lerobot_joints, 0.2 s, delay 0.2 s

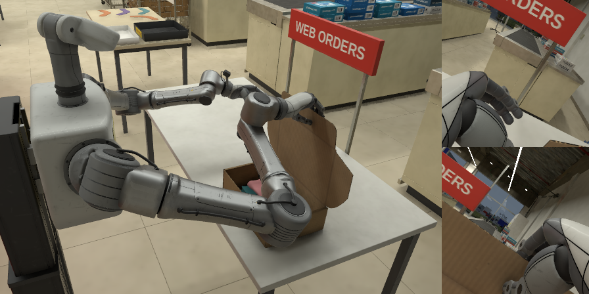R joints 65 33 -58 109 -3 -84 76, 743 -25 1162, 66 2 -75, 75 2 66, 3, tips 17 38 134, 24 59 134, 6 56 135, -11 57 132. L joints 30 55 -24 107 43 -39 95, 750 285 1064, 39 -79 -47, -90 -44 0, 41, tips 14 -22 134, 25 -79 136, 7 -80 135, -11 -80 131. Torso joints 739. Base. Camera 41 -874 1696, 35 78 -52, 92 -40 3
{"right_j1.pos": 64.6, "right_j2.pos": 32.6, "right_j3.pos": -58.3, "right_j4.pos": 108.7, "right_j5.pos": -2.6, "right_j6.pos": -83.6, "right_j7.pos": 76.1, "right_grip.pos": 3, "right_thumb_x.pos": 16.6, "right_thumb_y.pos": 38.4, "right_thumb_z.pos": 133.9, "right_index_x.pos": 24.4, "right_index_y.pos": 58.9, "right_index_z.pos": 134.5, "right_middle_x.pos": 6.4, "right_middle_y.pos": 55.5, "right_middle_z.pos": 135.2, "right_ring_x.pos": -11.0, "right_ring_y.pos": 57.0, "right_ring_z.pos": 131.7, "left_j1.pos": 29.8, "left_j2.pos": 54.9, "left_j3.pos": -24.4, "left_j4.pos": 106.8, "left_j5.pos": 42.6, "left_j6.pos": -39.3, "left_j7.pos": 94.9, "left_grip.pos": 40, "left_thumb_x.pos": 13.9, "left_thumb_y.pos": -22.1, "left_thumb_z.pos": 133.9, "left_index_x.pos": 24.6, "left_index_y.pos": -79.4, "left_index_z.pos": 135.7, "left_middle_x.pos": 6.6, "left_middle_y.pos": -79.7, "left_middle_z.pos": 135.2, "left_ring_x.pos": -11.2, "left_ring_y.pos": -80.1, "left_ring_z.pos": 131.5, "t1.pos": 739.0, "forward.pos": 0.0, "left.pos": 0.0, "turn_left.pos": 0.0}

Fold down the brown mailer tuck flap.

{"right_j1.pos": 55.9, "right_j2.pos": 33.6, "right_j3.pos": -67.6, "right_j4.pos": 107.9, "right_j5.pos": -41.0, "right_j6.pos": -78.8, "right_j7.pos": 90.8, "right_grip.pos": 0, "right_thumb_x.pos": 16.6, "right_thumb_y.pos": 49.4, "right_thumb_z.pos": 130.9, "right_index_x.pos": 24.4, "right_index_y.pos": 55.3, "right_index_z.pos": 133.7, "right_middle_x.pos": 6.2, "right_middle_y.pos": 52.7, "right_middle_z.pos": 133.9, "right_ring_x.pos": -11.0, "right_ring_y.pos": 55.1, "right_ring_z.pos": 130.8, "left_j1.pos": 30.0, "left_j2.pos": 54.9, "left_j3.pos": -24.5, "left_j4.pos": 106.6, "left_j5.pos": 42.6, "left_j6.pos": -39.3, "left_j7.pos": 94.9, "left_grip.pos": 40, "left_thumb_x.pos": 14.0, "left_thumb_y.pos": -22.6, "left_thumb_z.pos": 134.0, "left_index_x.pos": 25.4, "left_index_y.pos": -80.2, "left_index_z.pos": 135.2, "left_middle_x.pos": 6.7, "left_middle_y.pos": -80.1, "left_middle_z.pos": 134.9, "left_ring_x.pos": -11.2, "left_ring_y.pos": -80.1, "left_ring_z.pos": 131.4, "t1.pos": 738.4, "forward.pos": 0.0, "left.pos": -0.1, "turn_left.pos": 0.0}
